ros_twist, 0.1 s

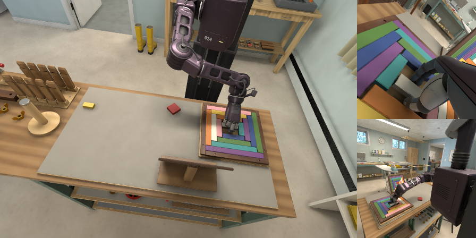R 424 193 40, -1 1 -100, 98 22 0, 32, tips 12 17 104, 20 62 106, 5 62 105, -8 35 51, -18 33 47. Base. Camera 928 59 665, -58 -13 -81, -33 94 9

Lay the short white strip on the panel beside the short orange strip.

twist: {linear: {x: -0.002, y: -0.005, z: 0.014}, angular: {x: -0.19, y: 0.68, z: 0.00}}
gripper: {position: 0.033}
thumb: {thumb_x: 0.000, thumb_y: 0.000, thumb_z: 0.000}
index: {index_x: 0.000, index_y: 0.000, index_z: 0.000}
middle: {middle_x: 0.000, middle_y: 0.000, middle_z: 0.000}
ring: {ring_x: 0.000, ring_y: 0.000, ring_z: 0.000}
little: {little_x: 0.000, little_y: 0.000, little_z: 0.000}
cmd_vel: {linear: {x: 0.000, y: 0.000}, angular: {z: 0.00}}
